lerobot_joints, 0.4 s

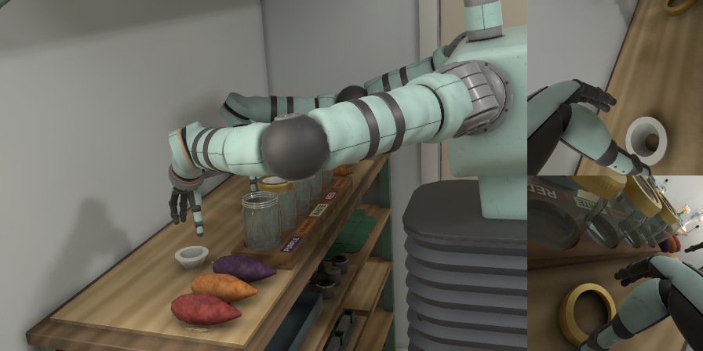R joints 71 19 -30 43 123 -122 -49, 561 -77 59, 0 0 -100, -50 87 0, 81, tips 13 -10 103, 18 88 104, 3 89 106. L joints 69 71 -67 94 103 -51 12, 562 251 97, -1 0 -100, -78 63 0, 81, tips 12 8 104, 18 -86 105, 3 -87 106. Torso joints 257. Base. Camera -17 1247 539, 37 -88 -30, -93 -36 -9
{"right_j1.pos": 70.6, "right_j2.pos": 18.6, "right_j3.pos": -29.6, "right_j4.pos": 43.3, "right_j5.pos": 123.3, "right_j6.pos": -122.2, "right_j7.pos": -48.8, "right_grip.pos": 100, "right_thumb_x.pos": 12.6, "right_thumb_y.pos": -10.2, "right_thumb_z.pos": 103.3, "right_index_x.pos": 18.2, "right_index_y.pos": 88.4, "right_index_z.pos": 104.5, "right_middle_x.pos": 3.2, "right_middle_y.pos": 89.3, "right_middle_z.pos": 105.6, "left_j1.pos": 69.0, "left_j2.pos": 71.2, "left_j3.pos": -66.9, "left_j4.pos": 94.5, "left_j5.pos": 102.6, "left_j6.pos": -51.4, "left_j7.pos": 12.2, "left_grip.pos": 100, "left_thumb_x.pos": 12.3, "left_thumb_y.pos": 8.1, "left_thumb_z.pos": 103.7, "left_index_x.pos": 17.9, "left_index_y.pos": -86.0, "left_index_z.pos": 105.0, "left_middle_x.pos": 3.2, "left_middle_y.pos": -86.6, "left_middle_z.pos": 105.8, "t1.pos": 257.0, "forward.pos": 0.0, "left.pos": 0.0, "turn_left.pos": 0.0}

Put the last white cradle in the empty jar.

{"right_j1.pos": 70.6, "right_j2.pos": 18.6, "right_j3.pos": -29.6, "right_j4.pos": 43.4, "right_j5.pos": 123.3, "right_j6.pos": -122.2, "right_j7.pos": -48.7, "right_grip.pos": 100, "right_thumb_x.pos": 12.3, "right_thumb_y.pos": -10.3, "right_thumb_z.pos": 103.4, "right_index_x.pos": 18.1, "right_index_y.pos": 89.2, "right_index_z.pos": 104.5, "right_middle_x.pos": 3.3, "right_middle_y.pos": 89.5, "right_middle_z.pos": 105.6, "left_j1.pos": 66.3, "left_j2.pos": 69.0, "left_j3.pos": -66.9, "left_j4.pos": 92.0, "left_j5.pos": 100.9, "left_j6.pos": -48.9, "left_j7.pos": 8.3, "left_grip.pos": 100, "left_thumb_x.pos": 12.3, "left_thumb_y.pos": 8.3, "left_thumb_z.pos": 103.6, "left_index_x.pos": 18.0, "left_index_y.pos": -86.6, "left_index_z.pos": 105.3, "left_middle_x.pos": 3.2, "left_middle_y.pos": -86.8, "left_middle_z.pos": 105.8, "t1.pos": 257.1, "forward.pos": 0.1, "left.pos": 0.1, "turn_left.pos": 0.0}
